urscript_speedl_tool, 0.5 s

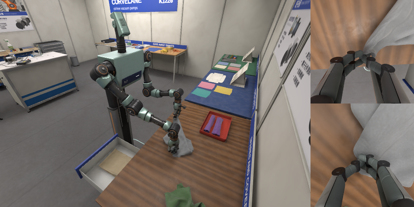R 124 899 695, 2 100 1, 90 -2 44, 0, tips 0 -2 144, 12 -1 146, -12 -1 146. L 187 800 1024, 0 100 0, -64 0 -77, 0, tips 0 6 144, 12 -6 146, -12 -5 145. Base. Camera 1716, -1 55 84, 100 2 0

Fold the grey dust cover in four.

speedl(in_tool([0.001, -0.001, -0.019, 0.00, 0.00, 0.00]), a=5) # right
rq_move(255) # right
set_thumb([0.000, 0.000, 0.000]) # right
set_index([0.000, 0.001, 0.002]) # right
set_middle([0.000, 0.000, 0.000]) # right
speedl(in_tool([0.000, 0.000, 0.000, 0.00, 0.00, 0.00]), a=5) # left
rq_move(255) # left
set_thumb([0.000, 0.000, 0.000]) # left
set_index([0.000, 0.000, 0.000]) # left
set_middle([0.000, 0.000, 0.000]) # left
set_base([0.000, 0.000, 0.000])
